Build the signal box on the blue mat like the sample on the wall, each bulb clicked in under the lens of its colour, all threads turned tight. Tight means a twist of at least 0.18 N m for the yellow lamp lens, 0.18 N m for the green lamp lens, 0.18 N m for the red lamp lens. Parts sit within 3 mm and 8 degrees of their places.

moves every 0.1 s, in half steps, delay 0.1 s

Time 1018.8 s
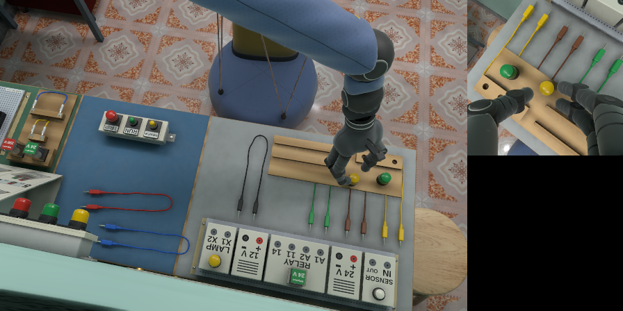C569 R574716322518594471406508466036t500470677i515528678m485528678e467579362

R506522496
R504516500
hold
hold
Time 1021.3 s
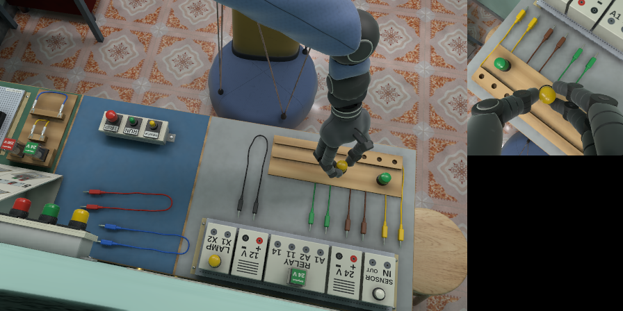C569 R562705325517593469408504462016t500481676i515521678m485519678e456569368

R412454527501492508500
R408458527499492510500
R406468528499490510500
R404476526499490510500e425476544
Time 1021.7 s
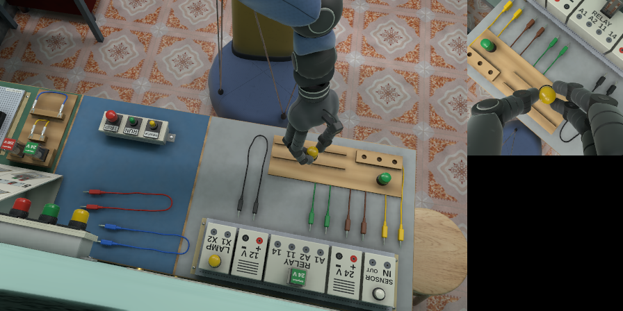C569 R540695331514594468410498456016t500481676i515521678m485519678e435558380

R400484528499492510500e425480544
R402488528499492510500e427486542
R402494528499490510500e425492542
R402498530501490510500e425498544
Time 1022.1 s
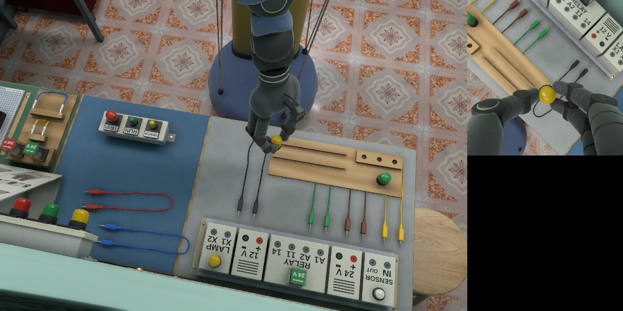C569 R518692336510594468414492450016t500481676i515521678m485519678e419554389

R400500530501492510500e421502546
R402500528501492508500e418508549
R402502528502490506500e408516554
R400504528506488504500e398524560
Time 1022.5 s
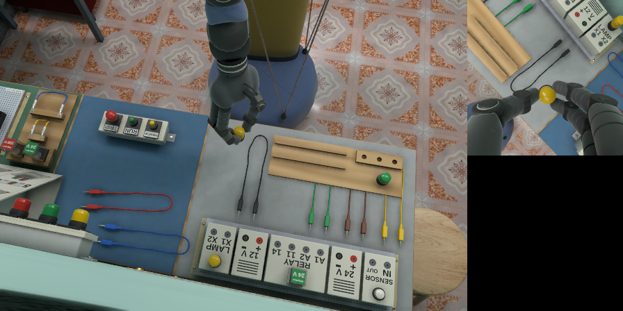C569 R496693342507595468418487444016t500481676i515521678m485519678e400555401

R402506528508488499500e395534567
R402508528510490497500
R402508528510490495500
R402510528511488493500e394556585
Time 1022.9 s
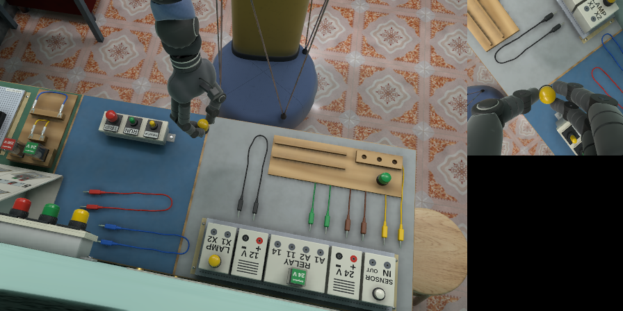C569 R477694347510596473423491437016t500481676i515521678m485519678e383561412

R400514528513488493500t500507498i500492497e403558586
R406514526511488491500
R419514520509490493500e417580569
R437516517508494495500e432590548
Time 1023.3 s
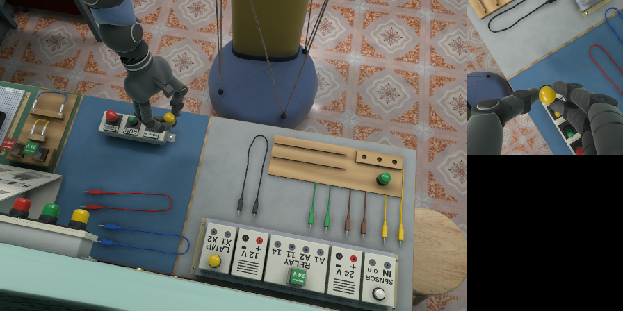C569 R456697353519597482429501430017t500480676i515520678m485519678e361573431

R455520514e450584528
R469522511e461570519
R485512507500498502500e479538512
Re492516505
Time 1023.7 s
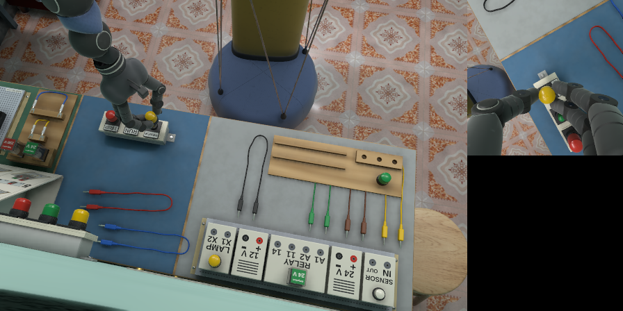C569 R445702356522597486431505428017t500480677i515520678m485519678e350590438

R502496502500500502500
hold
hold
hold
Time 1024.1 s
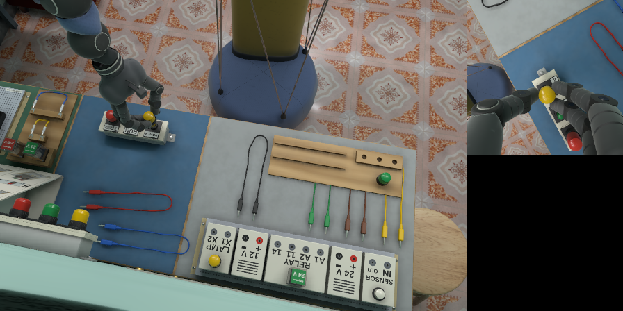C569 R444702356521597487431505427017t500480677i515520678m485519678e349591439

R502508502496504502500
R504516502494506504500e492524497
R504520504
R502520504498502502500
